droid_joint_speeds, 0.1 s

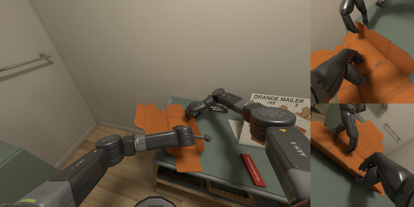R joints 84 31 -109 33 -22 82 70, 569 -243 868, 0 25 -97, -14 96 24, 25, tips 15 19 125, 21 58 126, 4 61 125, -12 61 122, -27 60 109. L joints 58 -5 -81 85 18 -88 76, 436 -156 826, 0 -1 -100, -99 13 0, 63, tips 16 -10 124, 21 -88 126, 4 -87 125, -13 -90 122, -27 -90 109. Torso joints 296. Base. Head 0 38. Camera 97 -2 1397, 76 0 -65, 0 -100 0

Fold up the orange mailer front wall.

[-0.07, -0.05, 0.04, -0.21, 0.03, 0.13, -0.12, 0.79, 0.000, 0.000, 0.000, 0.000, -0.028, 0.001, 0.000, -0.016, 0.000, 0.000, -0.016, 0.000, 0.005, -0.014, 0.000, 0.00, -0.01, 0.00, 0.00, 0.00, 0.00, 0.00, 0.29, 0.000, 0.000, 0.000, 0.000, 0.000, 0.000, 0.000, 0.000, 0.000, 0.000, 0.000, 0.000, 0.000, 0.000, 0.000, 0.000, 0.000, 0.000, 0.00, 0.00, 0.00]
